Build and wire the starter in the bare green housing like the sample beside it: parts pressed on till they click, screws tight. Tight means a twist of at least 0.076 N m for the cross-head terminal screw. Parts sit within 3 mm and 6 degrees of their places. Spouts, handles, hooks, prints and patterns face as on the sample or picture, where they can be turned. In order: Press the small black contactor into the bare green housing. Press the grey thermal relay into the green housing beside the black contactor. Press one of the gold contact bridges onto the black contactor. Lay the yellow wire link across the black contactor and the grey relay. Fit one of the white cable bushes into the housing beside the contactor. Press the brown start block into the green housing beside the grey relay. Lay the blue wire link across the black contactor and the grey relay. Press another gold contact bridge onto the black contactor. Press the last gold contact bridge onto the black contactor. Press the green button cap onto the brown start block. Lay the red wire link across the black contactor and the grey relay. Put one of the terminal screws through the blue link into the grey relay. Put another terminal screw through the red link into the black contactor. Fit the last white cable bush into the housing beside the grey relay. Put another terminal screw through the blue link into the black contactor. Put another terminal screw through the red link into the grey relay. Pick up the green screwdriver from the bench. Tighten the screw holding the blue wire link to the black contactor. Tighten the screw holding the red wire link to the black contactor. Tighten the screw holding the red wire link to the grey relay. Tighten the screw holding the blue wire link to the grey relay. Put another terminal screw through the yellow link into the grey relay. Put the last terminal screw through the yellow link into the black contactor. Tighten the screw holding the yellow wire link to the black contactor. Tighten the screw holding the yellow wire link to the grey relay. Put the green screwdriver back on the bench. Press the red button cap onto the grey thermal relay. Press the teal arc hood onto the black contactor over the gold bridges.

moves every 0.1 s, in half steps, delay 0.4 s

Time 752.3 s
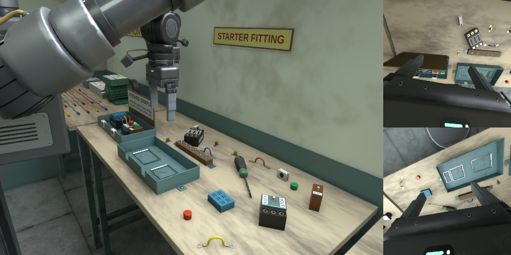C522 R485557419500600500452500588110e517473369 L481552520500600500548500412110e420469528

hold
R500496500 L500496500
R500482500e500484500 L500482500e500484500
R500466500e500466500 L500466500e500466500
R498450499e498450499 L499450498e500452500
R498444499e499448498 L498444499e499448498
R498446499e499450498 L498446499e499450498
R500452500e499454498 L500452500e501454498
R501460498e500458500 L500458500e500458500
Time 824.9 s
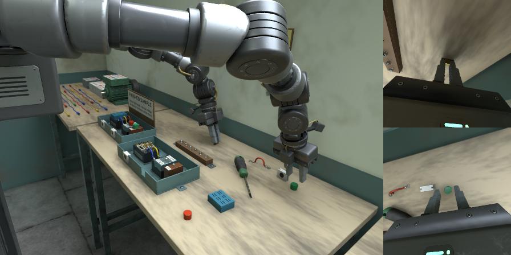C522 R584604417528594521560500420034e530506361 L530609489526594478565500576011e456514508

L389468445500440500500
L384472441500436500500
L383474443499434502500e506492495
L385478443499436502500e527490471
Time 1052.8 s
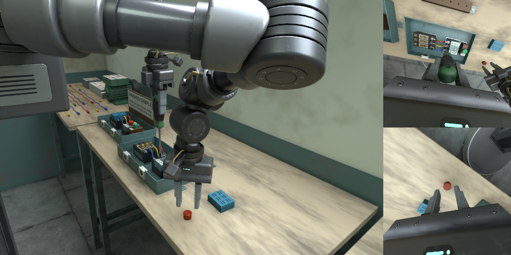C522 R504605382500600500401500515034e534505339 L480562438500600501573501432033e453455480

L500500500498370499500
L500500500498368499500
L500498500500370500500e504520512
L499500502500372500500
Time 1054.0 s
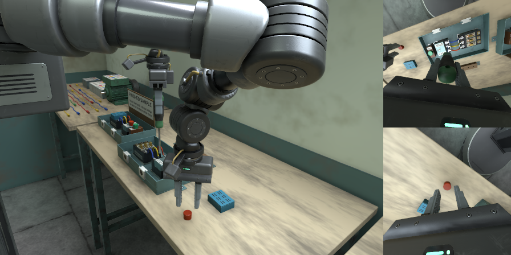C522 R504605382500600500401500515034e534505339 L480562438500600499466501594033e456468489

L500498500500370500500
L498498499498370499500e499494497
L500500500498370499500e499494497
L499500502500370500500e500494496
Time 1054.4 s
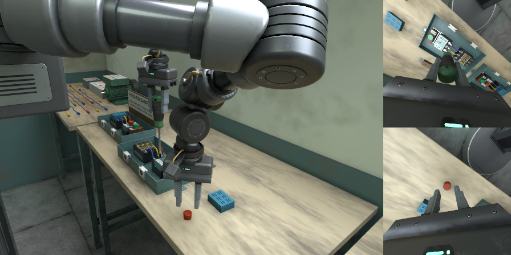C522 R504605382500600500401500515034e534505339 L480562438500600499405501533033e457470490

L498500499500368500500e500494494
L498500499500376500500
L498508499500420500500
L500516500500466500500
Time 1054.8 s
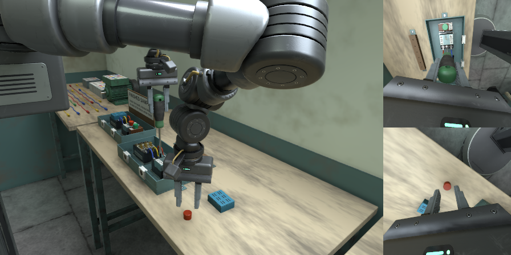C522 R504605382500600500401500515034e534505339 L480562438501600499415501448033e457470490

hold
hold
hold
hold
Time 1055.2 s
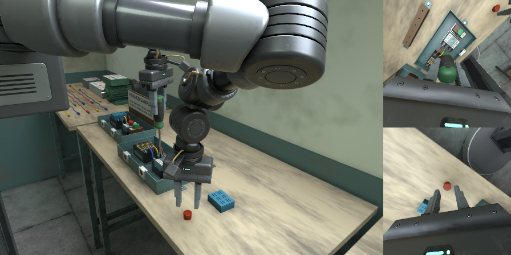C522 R504605382500600500401500515034e534505339 L480563438502600500458501409033e457471490

L499512502499548502500e499494497
L499512502500594500500e498488495
L498512499500622500500e496484492
L500512500500626500500e498486489
L500512500499626502500
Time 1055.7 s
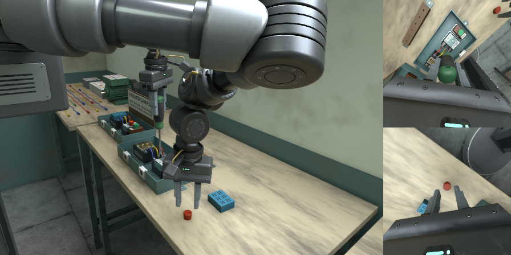C522 R504605382500600500401500515034e534505339 L480563438501600500457501410033e457470489

L500512500499626502500
L500512500499628502500
L500512500499628502500e499486487
L500512500499628502500e497484484
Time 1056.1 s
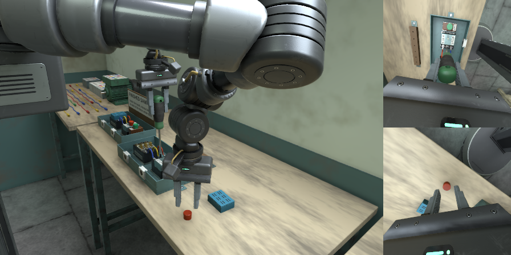C522 R504605382500600500401500515034e534505339 L479563438502600500405501468033e456465488

L498512499499628502500e498484482
L499512497499626502500e498486482
L499512497499628502500e499486480
L498514499499628502500e499486480
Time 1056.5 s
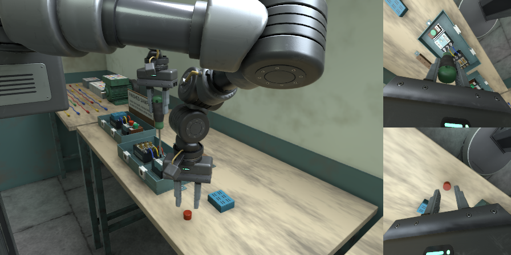C522 R504605382500600500401500515034e534505339 L480563438501600499413501550033e455461486

L498514499499628502500e499486480
L498514499499628502500e501490481
L498514499499628502500e505506493
L498514499499626504500e505506493
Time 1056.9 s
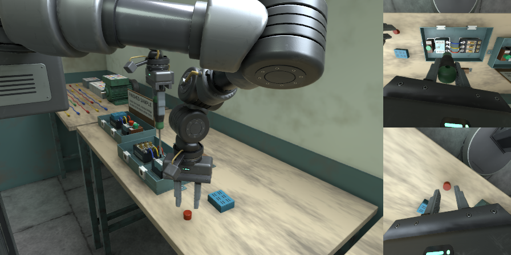C522 R504605382500600500401500515034e534505339 L480563438500600500480500598033e454457482

L498514499499622504500e506516502
L498514499499598502500e507518503
L502500501500478500500e500498500
hold
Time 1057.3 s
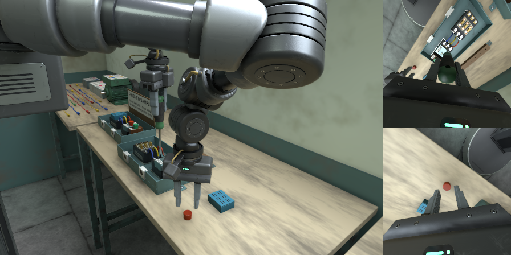C522 R504605382500600500401500515034e534505339 L480563438500600501560499580033e454454479

hold
hold
hold
L499490502500496500500
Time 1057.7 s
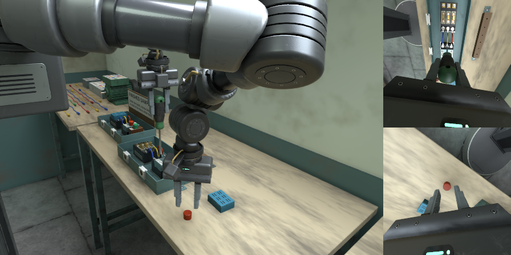C522 R504605382500600500401500515034e534505339 L480563438500600501578500562033e454454479

L499480502500494500500
L502472501500494500500
L500472500500496500500
L497466501501492503500
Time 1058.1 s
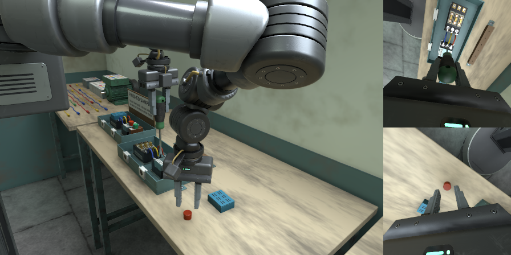C522 R504605382500600500401500515034e534505339 L480563438499600501575500566033e454454479

L497458507503482503500
L497458514506462507500
L496468522508440512500
L493486530510418519500
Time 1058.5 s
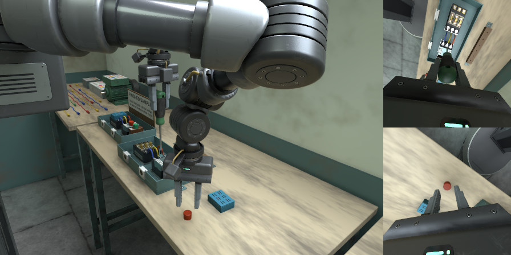C522 R504605382500600500401500515034e534505339 L480558438499600501573500569033e451450479

R499500502500500500520 L492502533508400524500e511530521
R498492512503496499500 L492510533505392527500e513542541
R496480528507492498500 L492512533500390530500e509552563
R491462554515484499500 L493512531494390528500
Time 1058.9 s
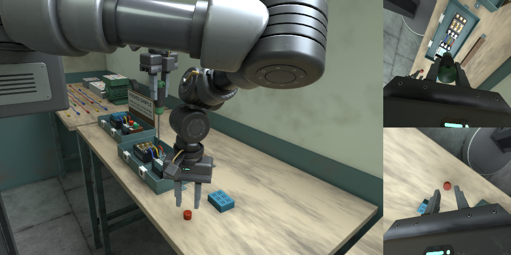C522 R504605382500600500401500515034e534505339 L480551441492600504548500587033e450449481

R486446578522478499500 L493512530490390526500
R479428601530472500500 L497510526485390524500
R477420613533470502500 L501510526479392522500
R476412621535466502500e502462522 L505510526474390518500
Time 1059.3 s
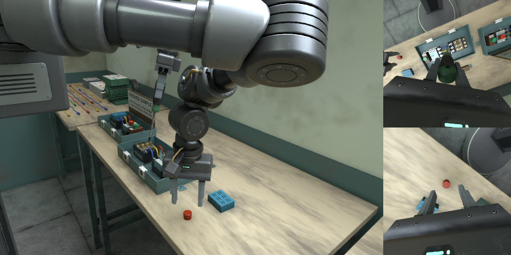C522 R503602385501600503401500511054e535503340 L478552447473596493477501597033e452459492

R474412622537466505500e501464520 L507508526472390513500e407596640
R471410624536466507500 L510508529470388506500e387594631
R471410619535466509500 L512504530470392501500
R471410619536464511500 L513506528473402498500
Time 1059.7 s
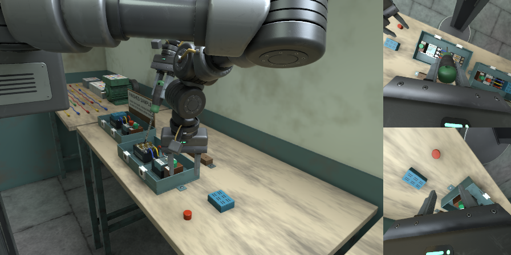C522 R500588405498597523400500492054e535497345 L478554452475589461416501555033e443476518

R472410615536466513500 L514502526476416495500
R475420602530470516500 L512502519485440494500
R478432588525474514500e501494530 L508500512489462496500
R485450563517482511500 L505500504494482498500
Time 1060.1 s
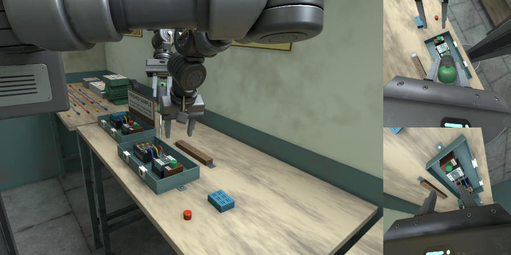C522 R494570429485589543405500468054e535492349 L480556458512578438401501483033e421494541

R489468541512488507500 L500500500
R495486519
hold
hold
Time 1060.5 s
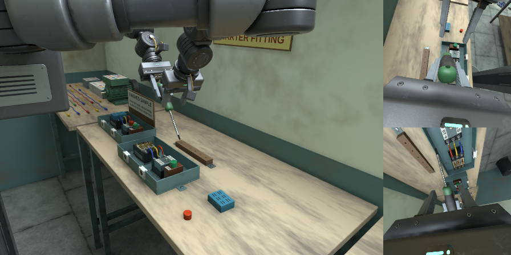C522 R489555449468577555414499450054e535490355 L482557462537571440415500447033e412500546

hold
hold
R491514512
R483530523500498500500
